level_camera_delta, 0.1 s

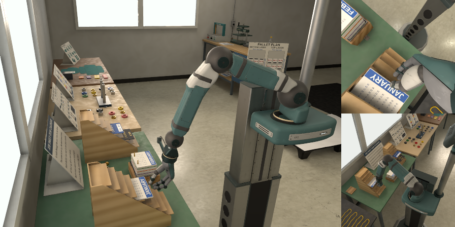R -57 753 1016, -73 66 -18, 63 75 20, 14, tips 15 32 125, 21 61 126, 5 61 125. Base. Camera 1750, 1 38 92, 100 -2 0

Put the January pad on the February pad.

R494503499t500500500i500500499m500500500 B500500500
